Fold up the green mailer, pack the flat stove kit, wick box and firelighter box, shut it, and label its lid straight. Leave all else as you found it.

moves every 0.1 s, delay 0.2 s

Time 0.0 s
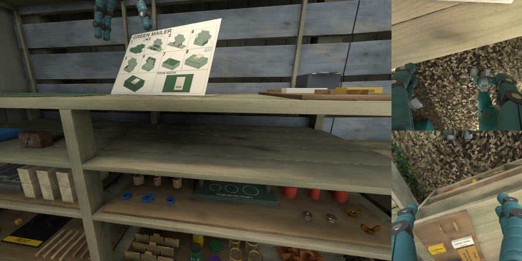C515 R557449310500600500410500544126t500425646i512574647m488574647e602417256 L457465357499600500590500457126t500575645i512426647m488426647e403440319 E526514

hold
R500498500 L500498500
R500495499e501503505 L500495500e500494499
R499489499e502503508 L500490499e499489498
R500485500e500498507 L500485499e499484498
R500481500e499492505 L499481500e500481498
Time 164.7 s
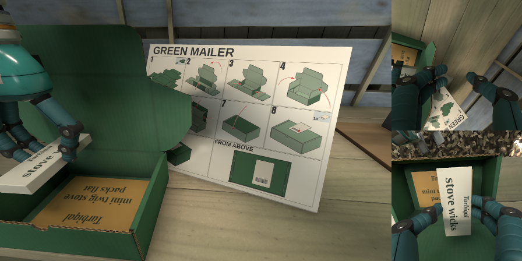C530 R446540300500600501400500508041t500470645i512528646m488529646e520479298 L413499327510590543468462587030t500524646i512477646m488477647e387478238 E480530

R500533500e498513494
R500527500
R500523500
R500516500
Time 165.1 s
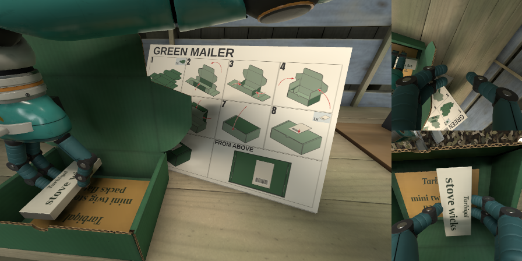C530 R446555301500600500400500508041t500470645i512528646m488529646e519486295 L413499327510590543468462587030t500524646i512477646m488477647e388478237 E480530

R501508500
R500503500
hold
hold
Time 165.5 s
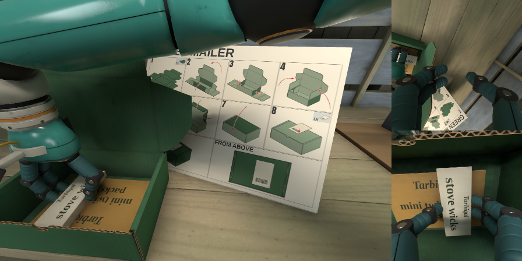C530 R446562300501600500400501508041t500470645i512528646m488529646e519490294 L413499327510590542468463587030t500524646i512477646m488477647e388478237 E480530

Rt500519495i500484496m500485496
Rt500506499i500494499m500495499
Rt500499500i500501500m500501500
Rt500498500i500502500m500502500
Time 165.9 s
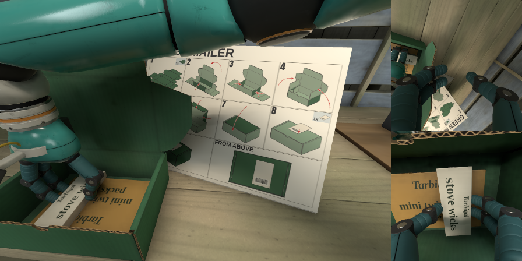C530 R446562301500600500400500508041t500470645i512529646m488529646e519490294 L413499327510590542468462587030t500524646i512477646m488477647e388478237 E480530

Rt500498500i500503500m500503500
Rt500497500i500504500m500504500
Rt500493500i500507500m500507500
Rt500495500
hold
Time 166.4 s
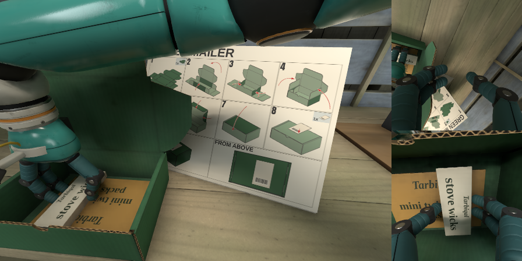C530 R446562301500600500400500508048t500466645i512532646m488532646e519490294 L413499327510590542468463587030t500524646i512477646m488477647e388478237 E480530

hold
R500498500
R500487500
R500474500t500499500
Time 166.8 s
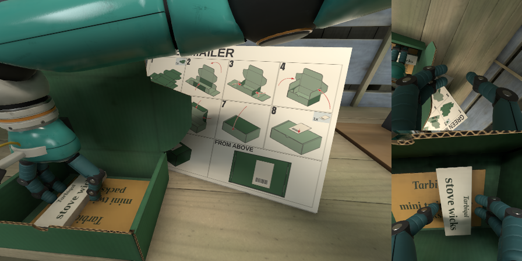C530 R446562301500600500400500508059t500462645i512538646m488538646e519490294 L413499327510590542468463587030t500524646i512477646m488477647e388478237 E480530

R501465500
R502463499
R505466500
R507472499
